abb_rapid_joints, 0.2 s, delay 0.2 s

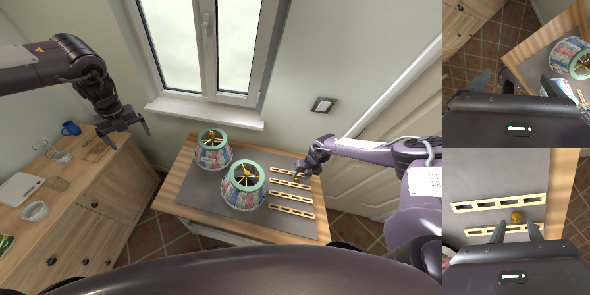R joints 76 55 -124 62 -45 12 -54, 468 -484 70, 0 0 -100, -36 -93 0, 45. L joints 124 42 -127 90 -78 25 162, 533 281 400, 0 0 -100, 49 -87 0, 110. Torso joints 932. Base. Camera 133 -9 807, 62 -7 -78, -11 -99 0
T_ROB_R: MoveAbsJ [76.0,54.7,-124.1,62.0,-45.0,11.9,-53.9], vmax, fine, tool0;
T_ROB_R: g_MoveTo 44.9;
T_ROB_L: MoveAbsJ [124.4,41.9,-126.9,89.7,-77.7,24.8,161.6], vmax, fine, tool0;
T_ROB_L: g_MoveTo 110.0;
Set_torso [932.3];
Set_base [0.0,0.0,0.0];

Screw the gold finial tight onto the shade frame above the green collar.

T_ROB_R: MoveAbsJ [75.5,54.4,-124.0,61.5,-44.7,12.0,-53.8], vmax, fine, tool0;
Set_base [0.1,0.0,0.0];
